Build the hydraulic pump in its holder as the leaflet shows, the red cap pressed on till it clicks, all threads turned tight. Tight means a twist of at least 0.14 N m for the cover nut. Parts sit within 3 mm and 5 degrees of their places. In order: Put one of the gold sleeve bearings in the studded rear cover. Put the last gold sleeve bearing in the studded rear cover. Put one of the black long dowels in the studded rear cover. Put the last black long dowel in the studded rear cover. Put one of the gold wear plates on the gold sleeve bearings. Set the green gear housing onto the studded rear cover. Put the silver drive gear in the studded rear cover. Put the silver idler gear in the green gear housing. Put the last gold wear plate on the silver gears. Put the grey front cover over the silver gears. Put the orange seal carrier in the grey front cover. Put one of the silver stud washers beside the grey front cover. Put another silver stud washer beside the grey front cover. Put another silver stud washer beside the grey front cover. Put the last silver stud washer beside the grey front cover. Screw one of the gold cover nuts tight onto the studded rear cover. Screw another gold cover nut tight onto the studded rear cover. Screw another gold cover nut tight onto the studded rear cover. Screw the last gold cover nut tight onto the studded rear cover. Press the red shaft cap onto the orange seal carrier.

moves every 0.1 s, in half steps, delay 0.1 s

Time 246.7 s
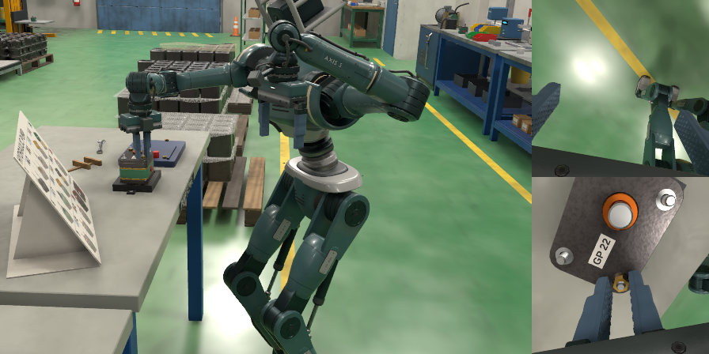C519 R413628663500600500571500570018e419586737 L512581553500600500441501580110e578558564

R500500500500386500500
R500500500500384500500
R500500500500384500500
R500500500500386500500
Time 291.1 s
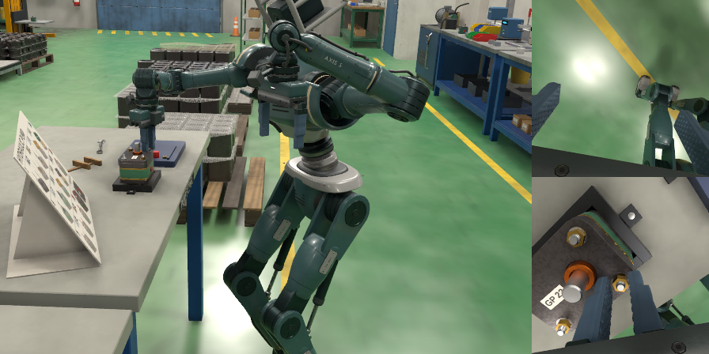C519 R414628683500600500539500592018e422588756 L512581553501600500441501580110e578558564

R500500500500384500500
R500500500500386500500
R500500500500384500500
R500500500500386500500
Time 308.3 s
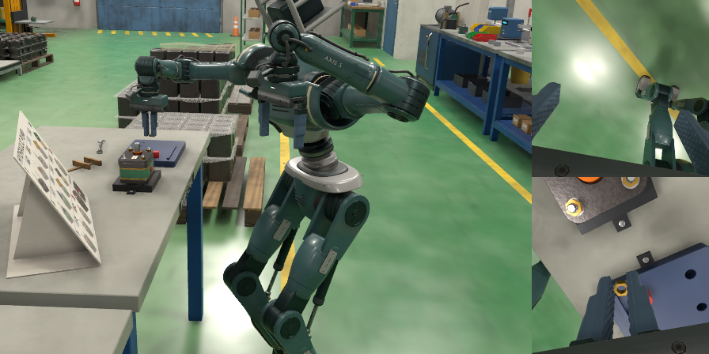C519 R411622701500600500401500514014e428581773 L512581553501600500441501580110e578558564

R483484447498396501500
R484484448498398501500
R484482448501398502500
R483484447501396502500
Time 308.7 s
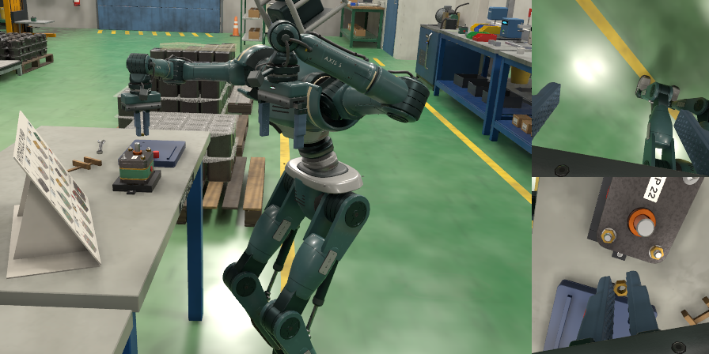C519 R407618689500600499419500441014e423580761 L512581553501600500441501580110e578559564

R485484446500396500500e486476448
R484484448500398500500e488472449
R484484448498398501500e490478448
R484488448500398500500e493484450
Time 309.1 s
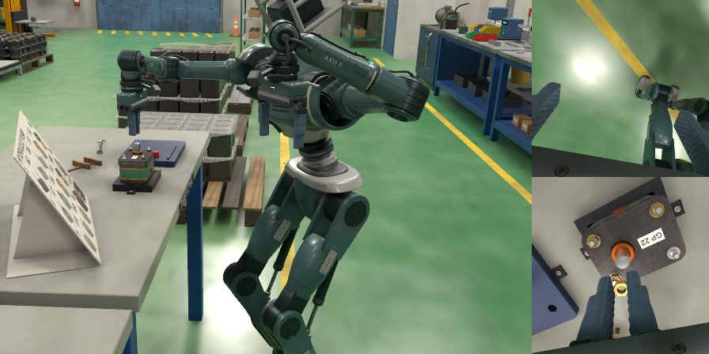C519 R404615677500600500484500401014e419576749 L511581553500600500441501580110e578558564

R486496454500408500500
R488504460500420500500
R491518469498438501500
R493528479498456501500
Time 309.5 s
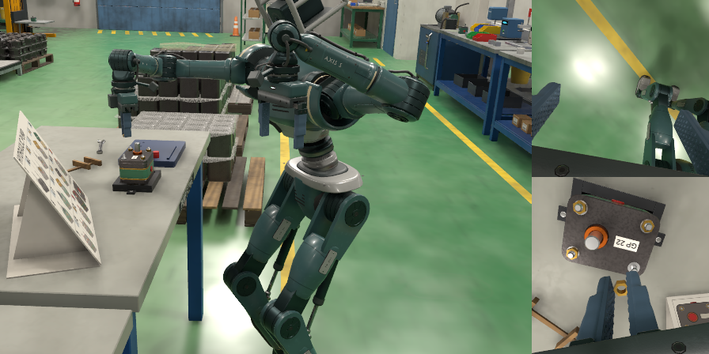C519 R401614667501600500551500414014e418574739 L512581553500600500441501580110e578558564

R496534489500476500500
R498532494500490500500
R499526498
R500518500
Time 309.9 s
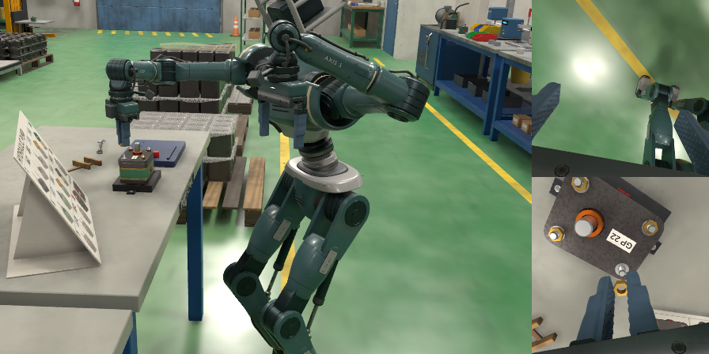C519 R400620664500600500569500427014e418576736 L512581553500600500441501580110e578558564

hold
hold
hold
R500502500
R500506500
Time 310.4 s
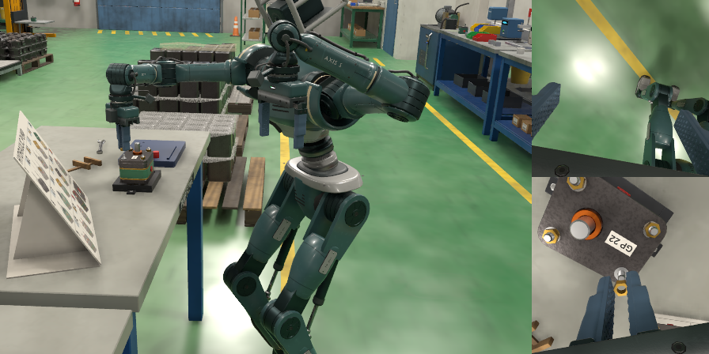C519 R400623664501600500569499427014e418578737 L512581553500600500441501580110e578558564

R503512501
R503514501
R502516499
R500518500
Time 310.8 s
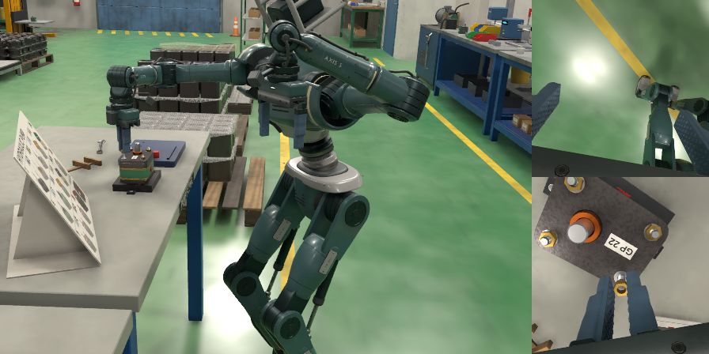C519 R400625664500600500569499427014e418578737 L512581553500600500441501580110e578558564

R500514500
R500508500
hold
R500502500
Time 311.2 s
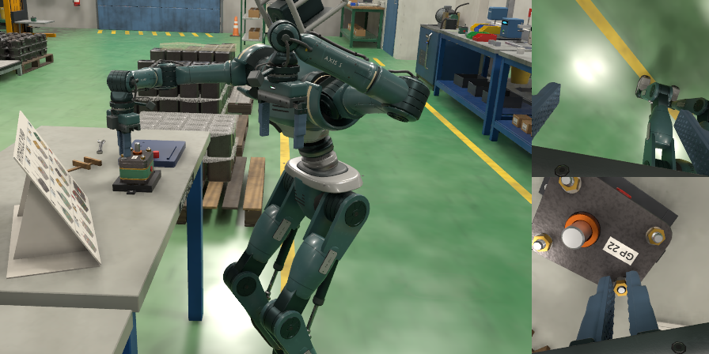C519 R400628664501600500569499427014e418580737 L512581553500600500441501580110e578558564

hold
hold
R501502497500550500500
R501502496500600500500
R501502496500616500500
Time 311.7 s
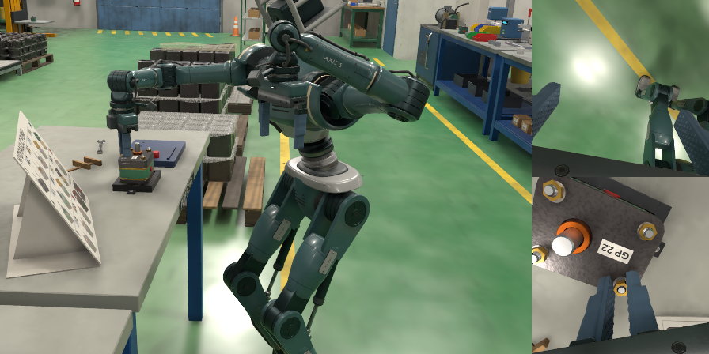C519 R400628664500600500548499412014e418580737 L512581553500600500441501580110e578558564

R499502496500618500500
R499502496500618500500
R497502497500618500500
R497502497500620500500
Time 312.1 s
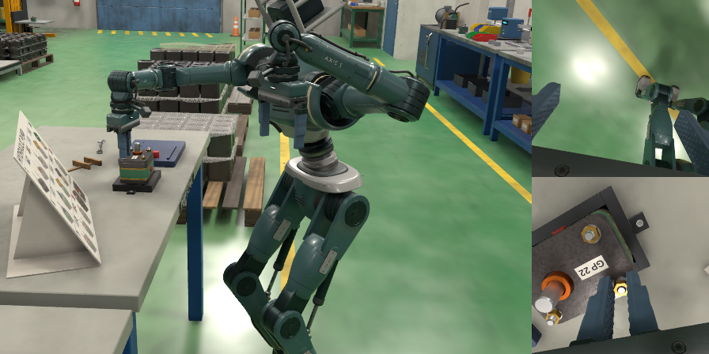C519 R401628663500600499462499408014e419581736 L512581553500600500441501580110e578558564

R495502498500620500500
R495502498500616500500
R496502499500618500500
R494500500500618500500
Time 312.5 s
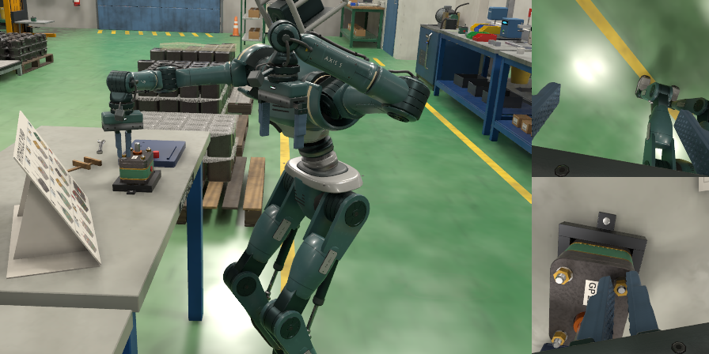C519 R400628662500600500404500472014e419582735 L512581553500600500441501580110e578558564

R494500502500618500500
R494500502500620500500
R495500504500618500500
R497500503500618500500
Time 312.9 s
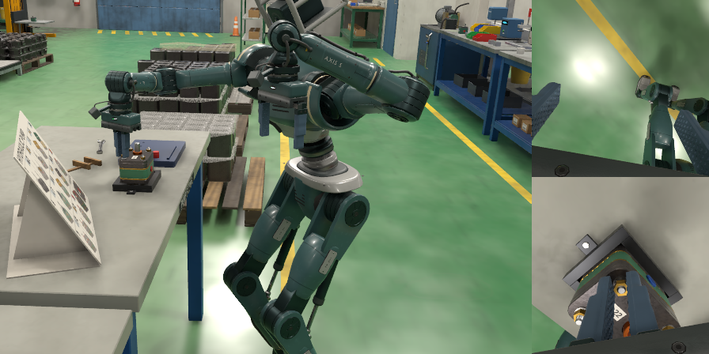C519 R399628662500600500418500558014e419584734 L512581553500600500441501580110e578558564

R498500505500618500500
R498500505500616500500
R499500504500618500500
R499500504500620500500
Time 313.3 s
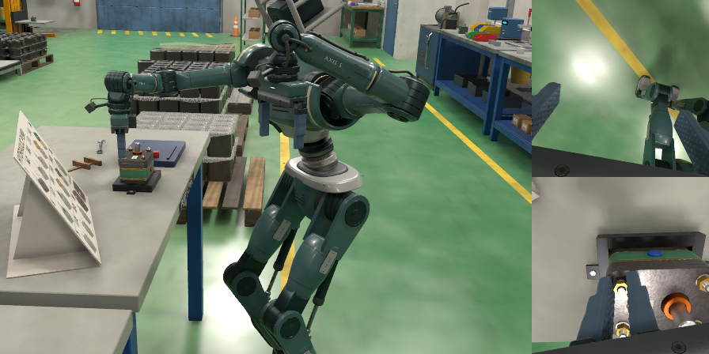C519 R398628663500600500494500600014e419585734 L512581553500600500441501580110e578558564

R501500504500618500500
R503500503500616500500
R503500503500616500500e499498504
R505500502500618500500
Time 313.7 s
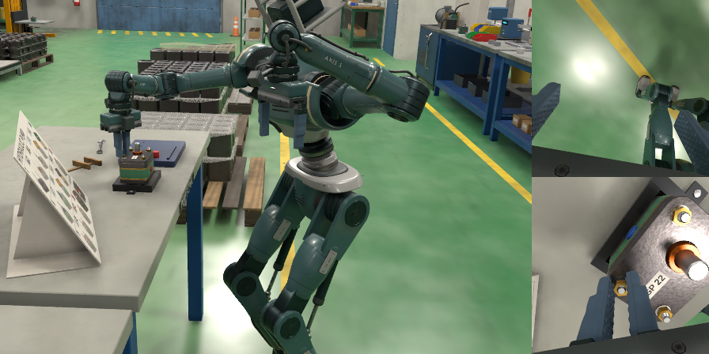C519 R399628664500600500574499567014e419587735 L511581553501600500441501580110e578558564

R504500501500610500500
R502500499500570500500
hold
R500500500
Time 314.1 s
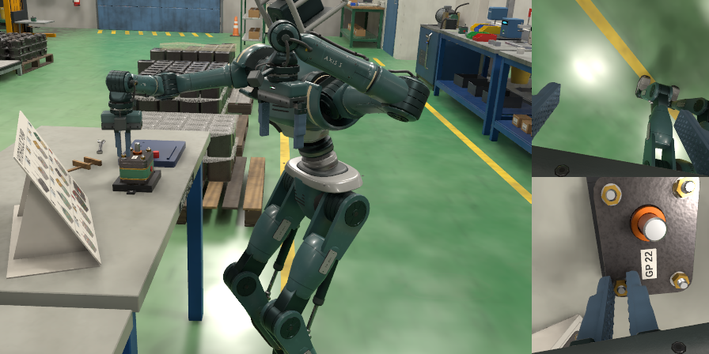C519 R399628665501600500600499509014e420588735 L512581553500600500441501580110e578558564

hold
R500500500500500500510
R500500500500500500505
hold
hold
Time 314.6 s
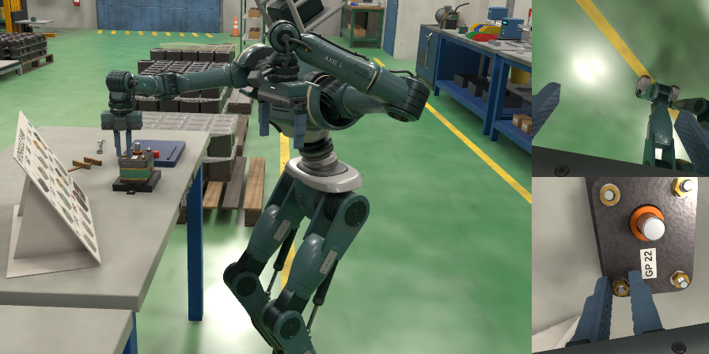C519 R399628665501600500600499509019e420588735 L512581553500600500441501580110e578558564

R500500500500492500500
R499498498500452500500
R497496497500410500500
R499498496500392500500
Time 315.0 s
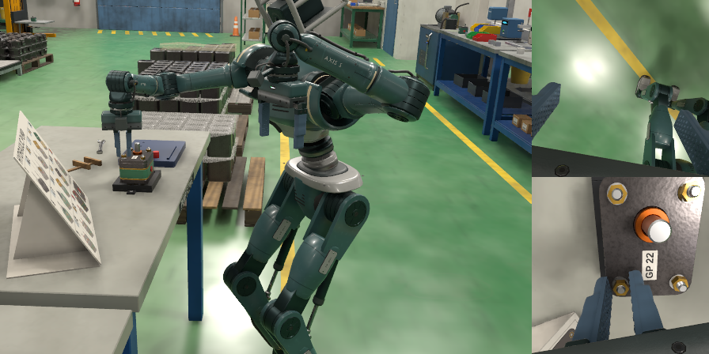C519 R399628664501600500597499525019e419587735 L512581553501600500441501580110e578558564

R501500496500386500500
R501500497500384500500
R501500497500384500500
R502498499500386500500
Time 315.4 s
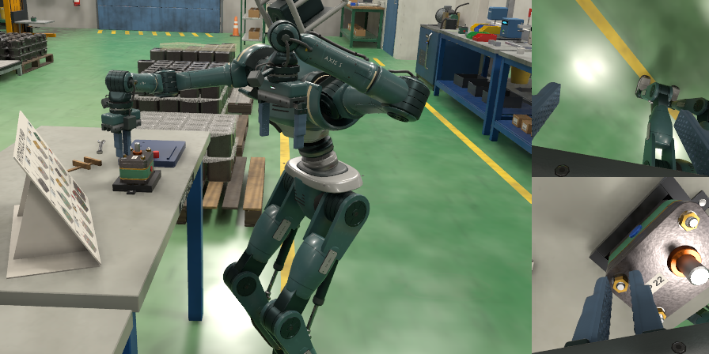C519 R399628664500600501546499589019e419585735 L512581553500600500441501580110e578558564

R502500499500386500500
R500500500500384500500
R500500500500386500500
R500500500500386500500
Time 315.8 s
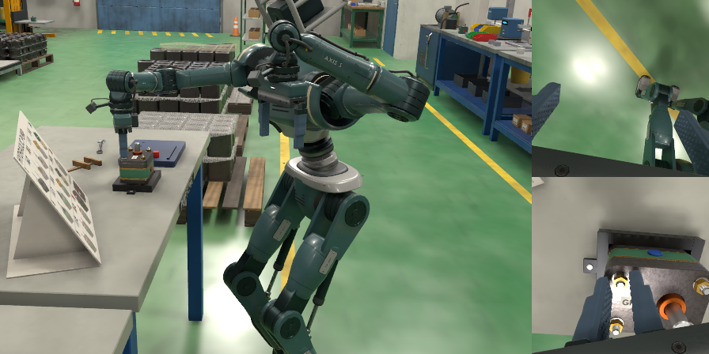C519 R399627663500600500461499592019e419584735 L512581553500600500441501580110e578558564

R500500500500386500500
R500500500500386500500
R500500500500388500500
R500500500500386500500
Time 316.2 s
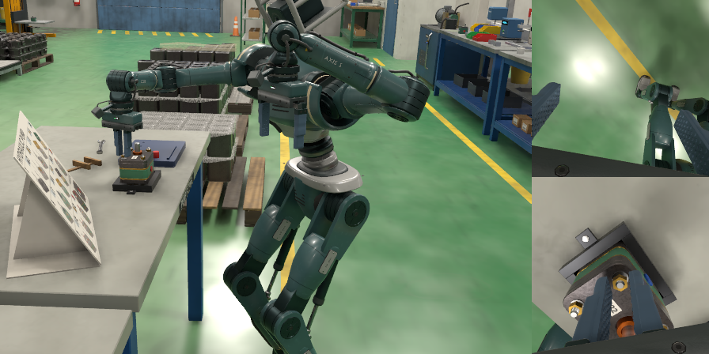C519 R399627663499600500405499530019e419582736 L512581553500600500441501580110e578558564

R500500500500386500500
R500500500500386500500
R500500500500384500500
R500500500502386499500
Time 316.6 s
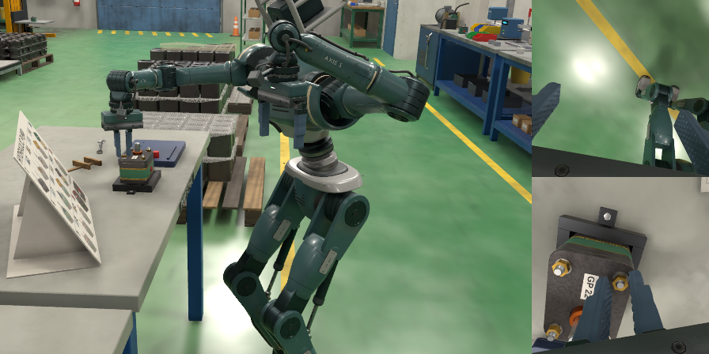C519 R399627663499600500415499447019e419581736 L512581553500600500441501580110e578558564

R500500500502386499500
R500500500500384500500
R500500500500384500500
R500502500500386500500
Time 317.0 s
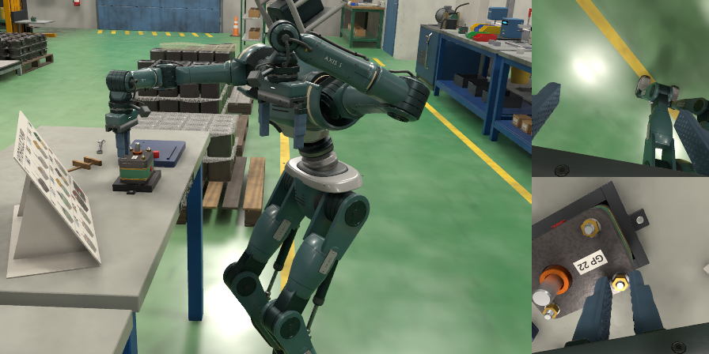C519 R399627663500600500486500401019e418580736 L512581553500600500441501580110e578558564

R500502500500384500500
R500502500500386500500
R500500500500394500500
R500500500500434500500
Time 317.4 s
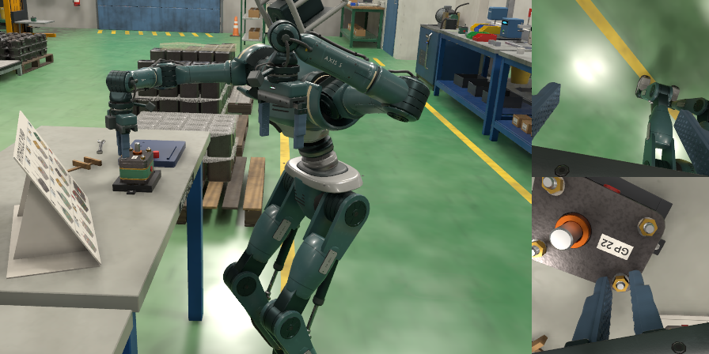C519 R399628663500600500566500425019e418579736 L512581553500600500441501580110e578558564

R500500500502478499500
hold
R500500500500500500500
hold
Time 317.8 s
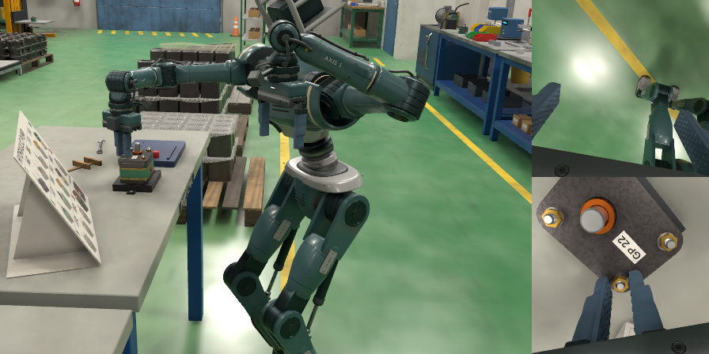C519 R399628663500600500585500448019e418579736 L512581553500600500441501580110e578558564

R500500500500500500482
hold
hold
hold
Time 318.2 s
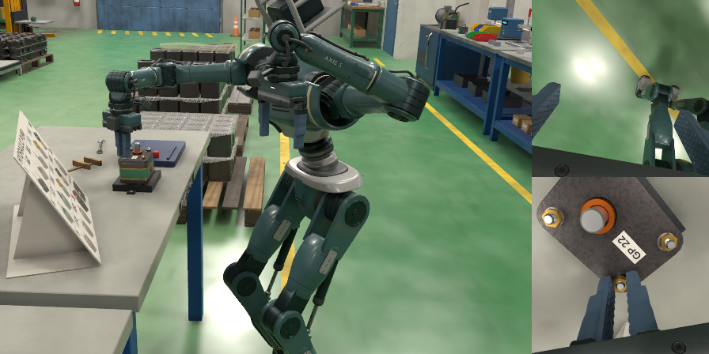C519 R399628663500600500585500448013e418579736 L512581553500600500441501580110e578558564

R500500500500508500500
R500500500500548500500
R500500500500592500500
R500500500500612500500
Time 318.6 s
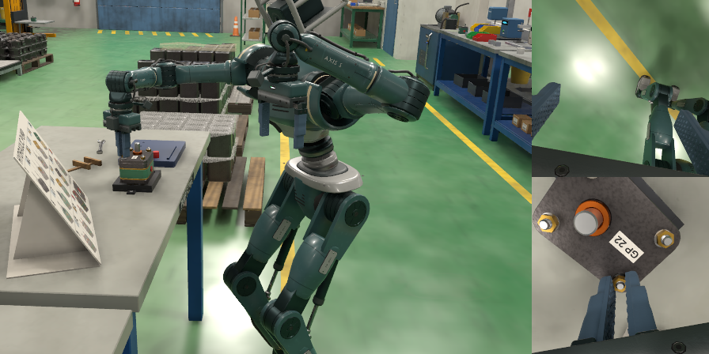C519 R399628663500600500576500435012e418579736 L512581553500600500441501580110e578558564

R500500500500616500500
R500500500500616500500
R500500500500614500500
R500500500500616500500
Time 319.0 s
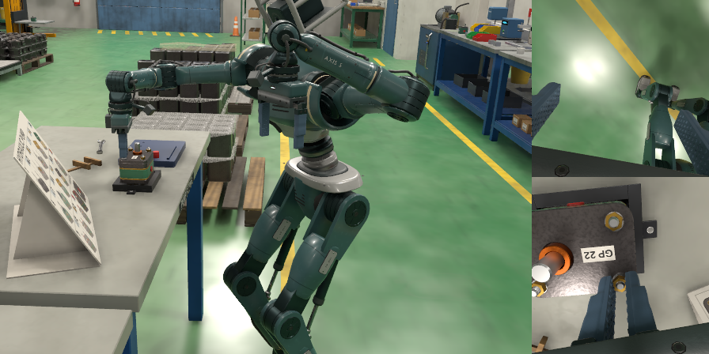C519 R399628663500600500501500400012e418580736 L512581553500600500441501580110e578558564

R500500500500618500500
R500500500500618500500
R500500500500616500500
R500500500500616500500
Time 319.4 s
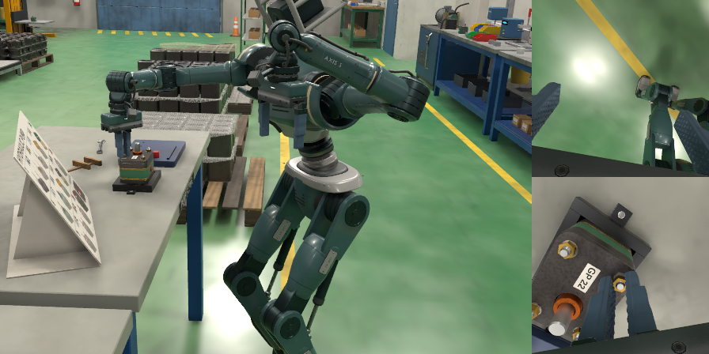C519 R399628663500600500423500436012e419581736 L512581553500600500441501580110e578558564

R500500500500616500500
R500500500500614500500
R500500500500616500500
R500500500500616500500
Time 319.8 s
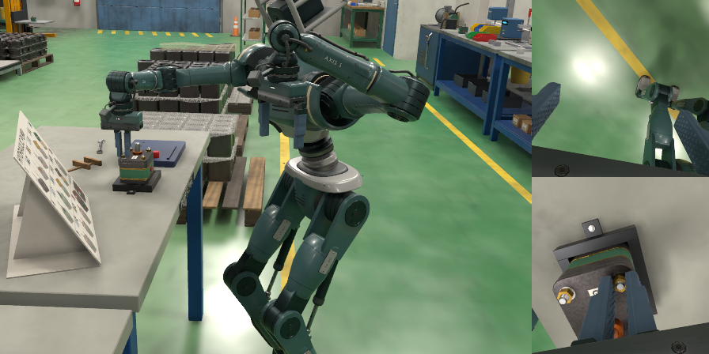C519 R399628663500600500402500518012e419583736 L512581553501600500441501580110e578558564

R500500500500616500500
R500500500500616500500e499498498
R500500500500616500500
R500500500500616500500
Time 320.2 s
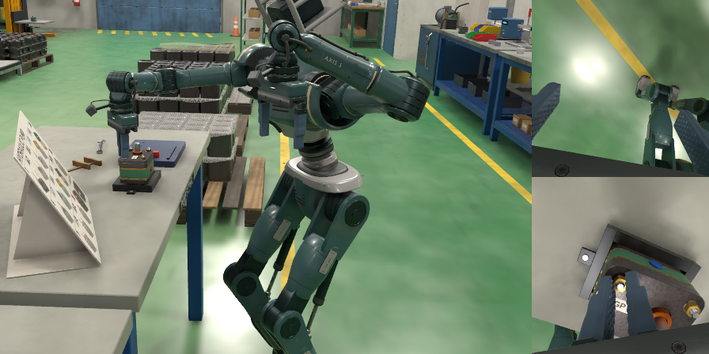C519 R399628663500600500451500587012e419583735 L511581553501600500441501580110e578559564

R500500500500616500500
R500500500500616500500
R500500500500616500500
R500500500500616500500
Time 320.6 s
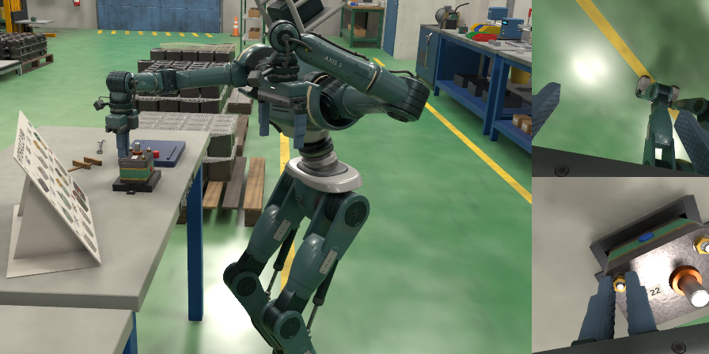C519 R399628663500600500536500593012e419585735 L512581553501600500441501580110e578559564

R500500500500616500500
R500500500500616500500
R500500500500608500500
R500500500500566500500
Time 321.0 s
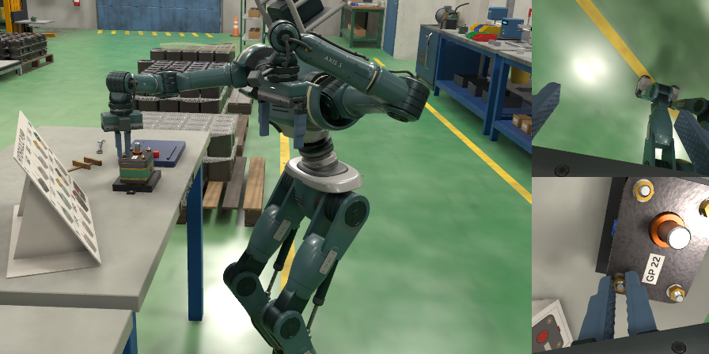C519 R399628663500600500595500531012e419587735 L512581553500600500441501580110e578558564

R500500500500524500500
hold
hold
R500500500500500500510
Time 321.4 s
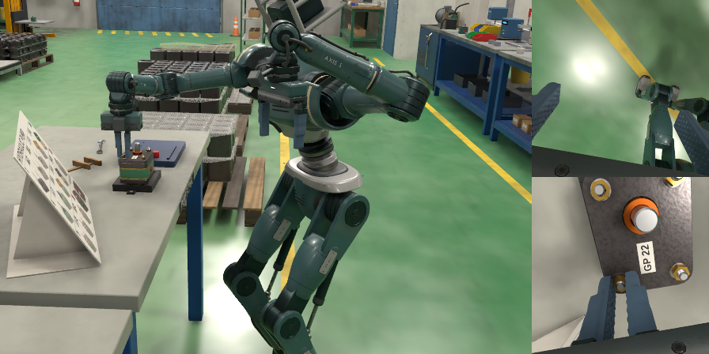C519 R399628663500600500600500502012e419587734 L512581553500600500441501580110e578558564

R500500500500500500506
hold
hold
R500500500500492500500
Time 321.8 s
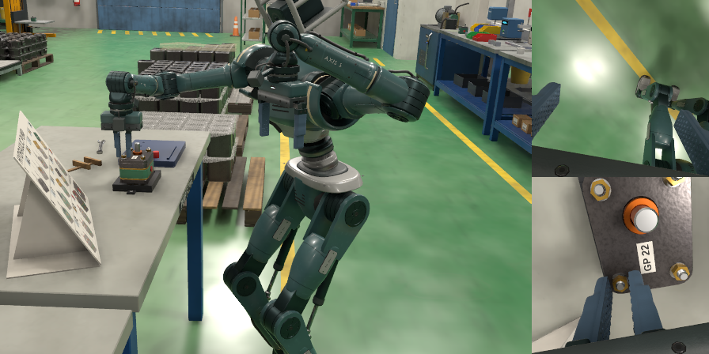C519 R399628663500600500600500502018e419587734 L512581553501600500441501580110e578559564

R500500500500452500500
R500500500500408500500
R500500500500388500500
R500500500500384500500
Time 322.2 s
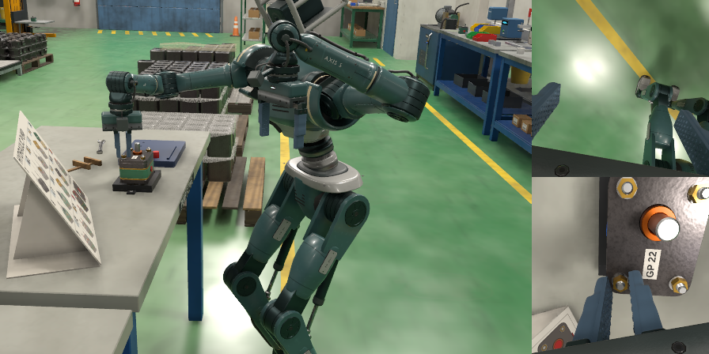C519 R399628663500600500593500537018e419586735 L512581553501600500441501580110e578559564

R498500501500384500500
R498500501500386500500
R500500500500384500500
R500500500500386500500
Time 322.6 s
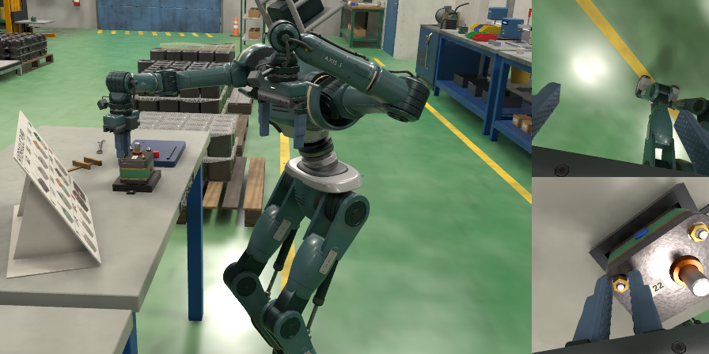C519 R399628663500600500531500595018e419585735 L512581553500600500441501580110e578559564

R500500500500386500500
R500500500500384500500
R500500500500384500500
R500500500500386500500
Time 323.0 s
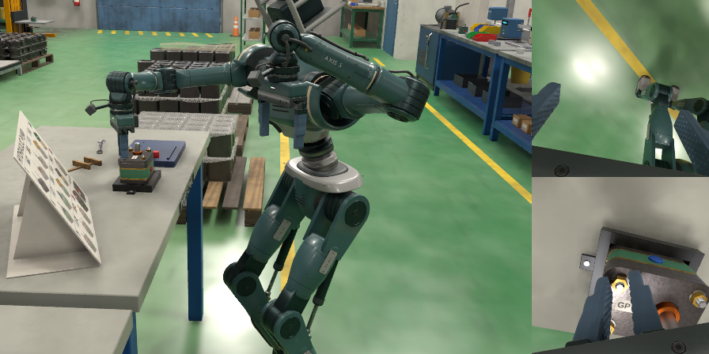C519 R399628663500600500447500585018e419583735 L512581553500600500441501580110e578559564

R500500500500384500500
R500500500500386500500
R500500500500386500500
R500500500500386500500
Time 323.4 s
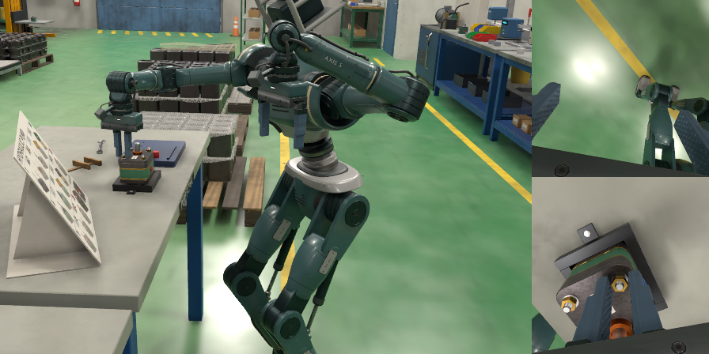C519 R399628663500600500401500514018e419582736 L512581553500600500441501580110e578559564

R500500500500384500500
R500500500500384500500
R500500500500386500500
R500500500500384500500
